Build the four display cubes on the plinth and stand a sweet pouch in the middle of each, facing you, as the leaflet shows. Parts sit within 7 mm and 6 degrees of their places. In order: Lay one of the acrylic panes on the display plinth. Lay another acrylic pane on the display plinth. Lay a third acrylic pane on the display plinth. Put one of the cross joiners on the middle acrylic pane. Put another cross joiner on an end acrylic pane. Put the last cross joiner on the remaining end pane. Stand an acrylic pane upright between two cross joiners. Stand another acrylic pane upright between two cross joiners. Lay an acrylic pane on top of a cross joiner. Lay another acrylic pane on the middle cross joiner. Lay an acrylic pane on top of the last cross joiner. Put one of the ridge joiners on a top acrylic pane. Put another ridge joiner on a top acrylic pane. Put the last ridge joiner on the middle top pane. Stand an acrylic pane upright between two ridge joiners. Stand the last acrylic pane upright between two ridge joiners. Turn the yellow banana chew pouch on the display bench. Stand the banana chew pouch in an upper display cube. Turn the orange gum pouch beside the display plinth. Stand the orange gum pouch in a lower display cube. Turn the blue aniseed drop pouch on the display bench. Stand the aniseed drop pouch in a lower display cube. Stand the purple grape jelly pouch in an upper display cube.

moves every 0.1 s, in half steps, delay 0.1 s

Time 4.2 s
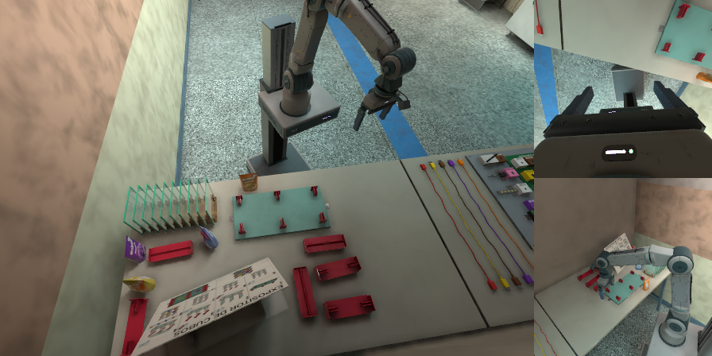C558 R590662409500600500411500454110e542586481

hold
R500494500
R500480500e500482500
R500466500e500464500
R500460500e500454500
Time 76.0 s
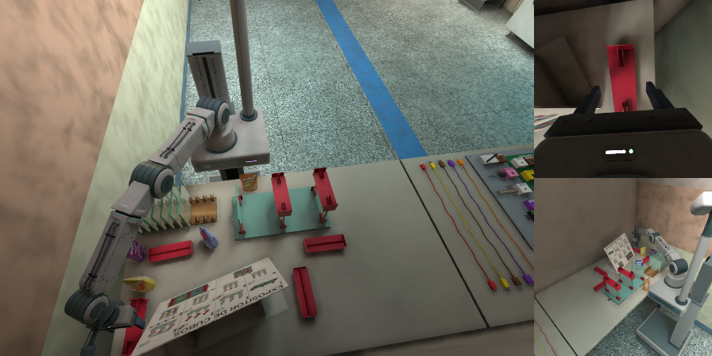C558 R386728250502598479401500490082e412654344

R500536504
R500550504
R500550500
R500546500
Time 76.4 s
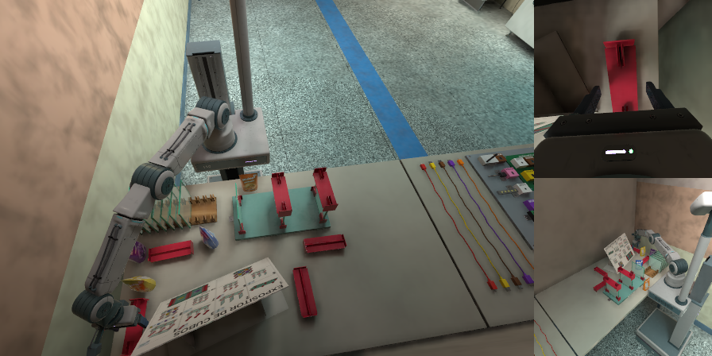C558 R386737251502598479401500490082e411658344

R500536500
R500518500
hold
hold
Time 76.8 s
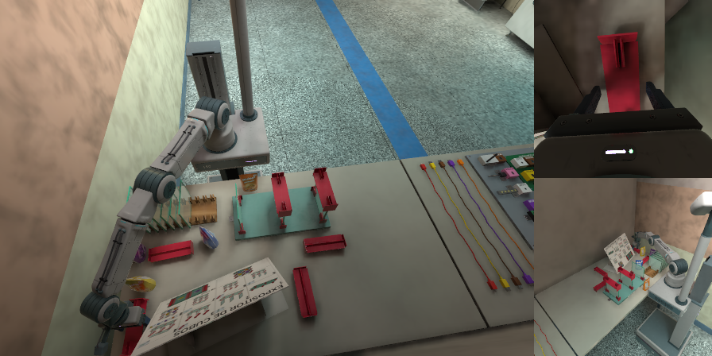C558 R386742251502598479401500490082e411661344

R501500502500500500460
R500500500500500500460
R500500500500500500460
R500500500500500500490
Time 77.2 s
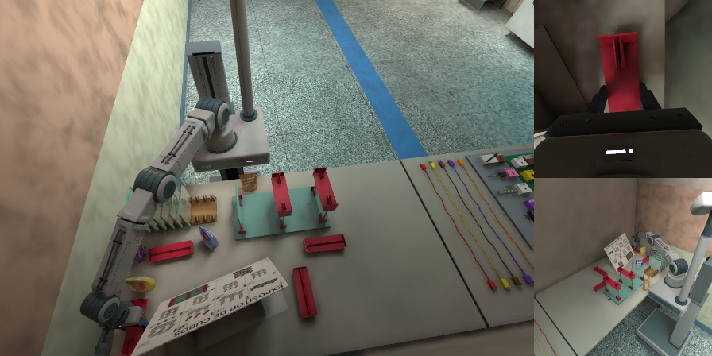C558 R386742251502598479401500490055e411661344

R500500500500500500490
R500500500500500500490
hold
hold
hold
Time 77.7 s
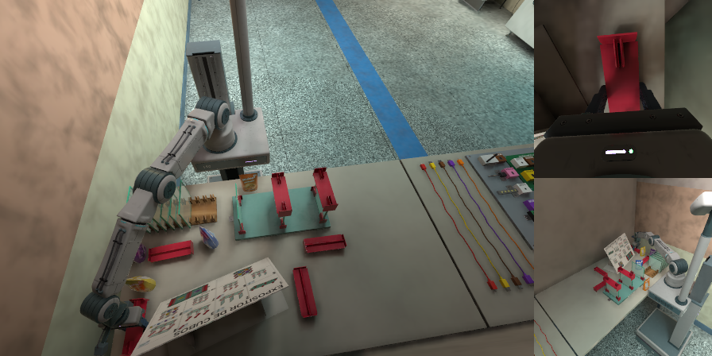C558 R386742251502598479401500490055e411661344

hold
R500474500
R502444499
R504410495497504502500
R507392496496508505500
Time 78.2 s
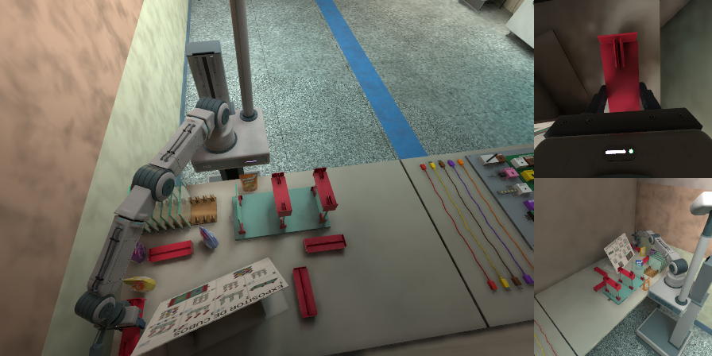C558 R386735250502598479401500490055e411657344

R510378508496510505500
R511374526498510504500
R518378547499514503500
R531388561501516502500
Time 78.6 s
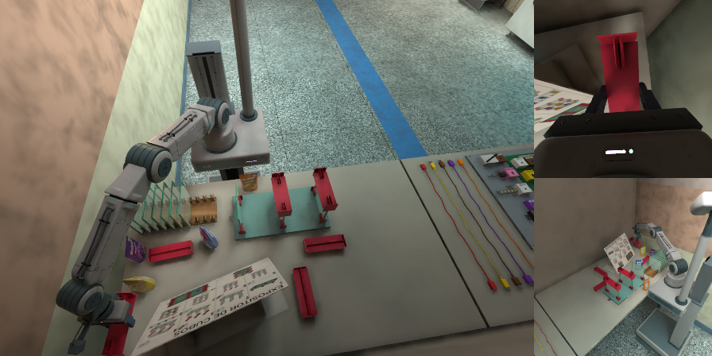C558 R389707255497597476400497499055e417631351

R550402570502514499500
R569414571503512498500
R589428566505508497500
R603442558505504497500
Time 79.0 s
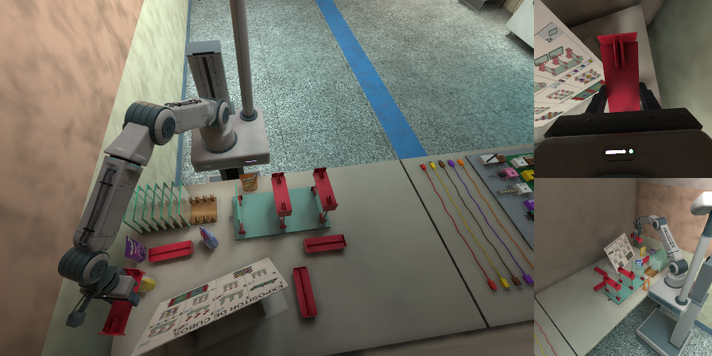C558 R400690267496597477400497507055e424612361

R613452550504500495500
R620460546502500496500
R624468541501500497500
R625476540501500497500
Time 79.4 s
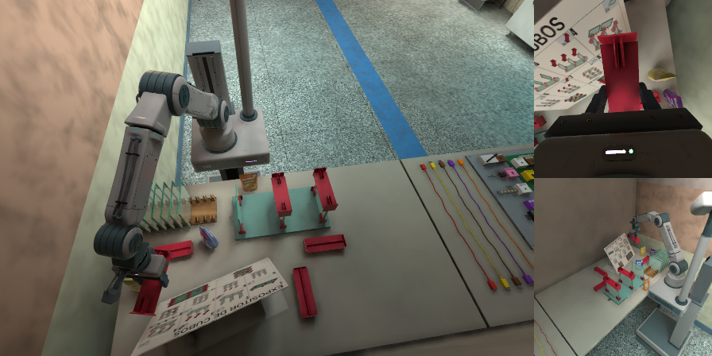C558 R423681278497598479400499508055e435598372

R620488539
R607502537
R579518528500498500500
R548524518
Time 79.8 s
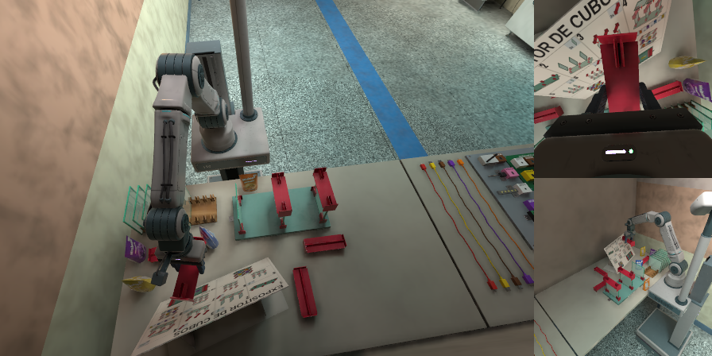C558 R448680286498598479400500508055e447592381

R519520509
hold
hold
R500498500500498500500
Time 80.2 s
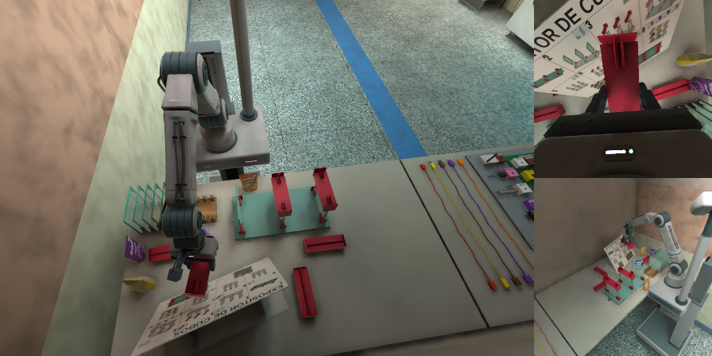C558 R451682288498598479400500508055e448591381

hold
hold
hold
B493500504
R500500500 B481500510
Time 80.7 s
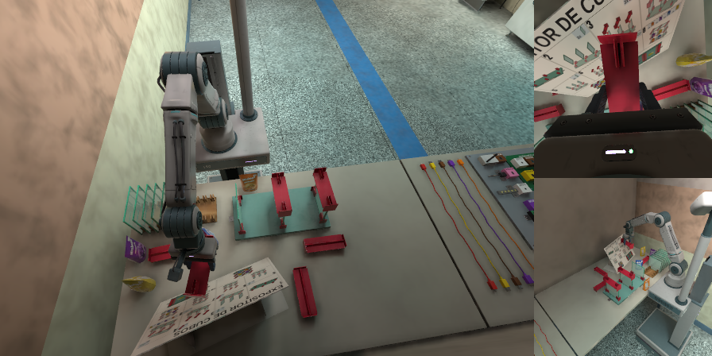C558 R451682288498598479400500507055e447591381

B466499517
B454499524
B445499528
R501498502 B439498530
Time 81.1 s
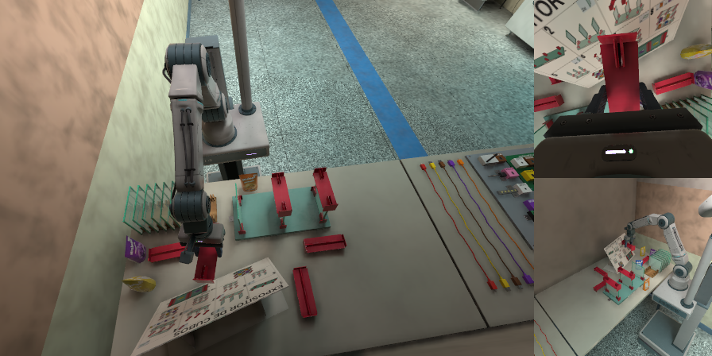C558 R457682303500598479400500501055e449591400

B435498533
B435498533
B439498530
B446499527
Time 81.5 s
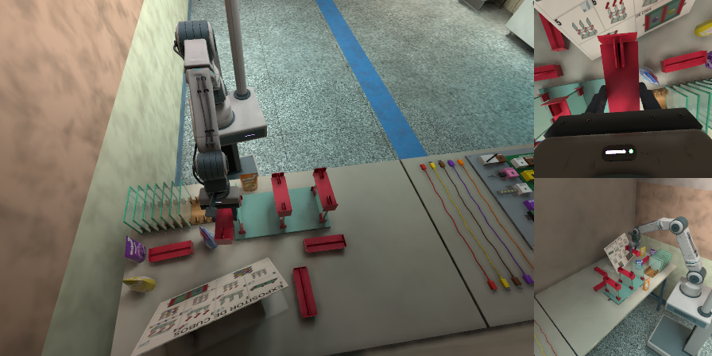C558 R466682332501598479400500492055e448591427

B455499522
B467499516
R498502497 B480500511
R498502497
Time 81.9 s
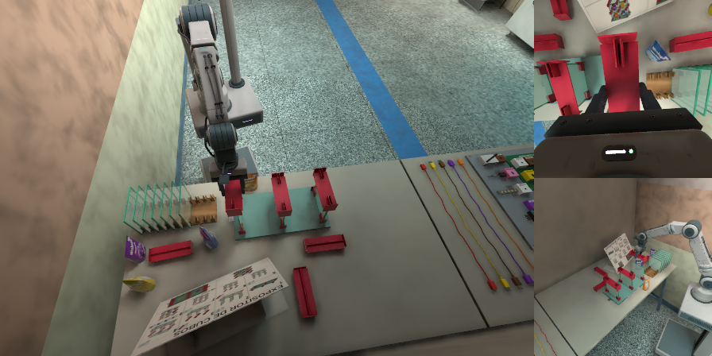C558 R470682351503598479401500486055e447591442

hold
hold
hold
hold
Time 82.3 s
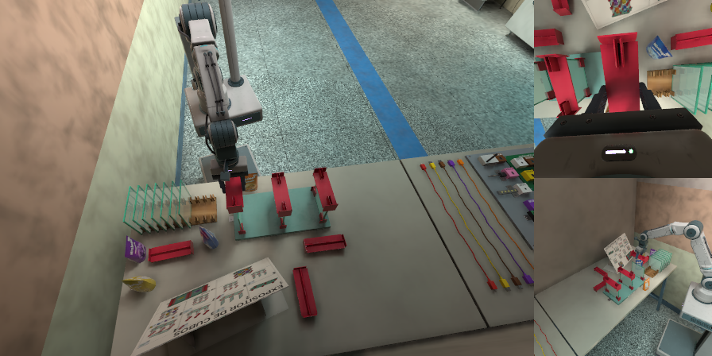C558 R469682351503598479401500486055e447591442

hold
hold
R500510500
R501524497
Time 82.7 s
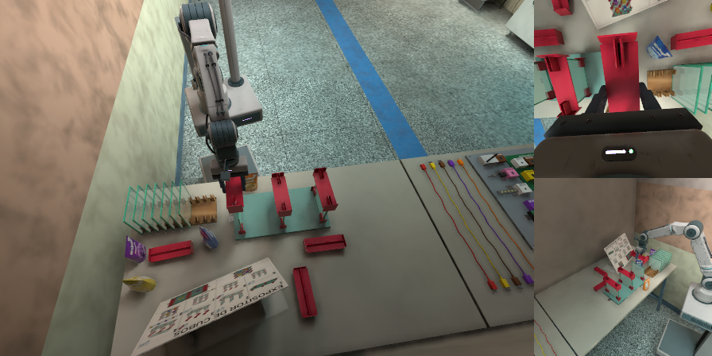C558 R469682351503598479401500486055e447591442

R502546496
R501560495
R501558497
R500546500
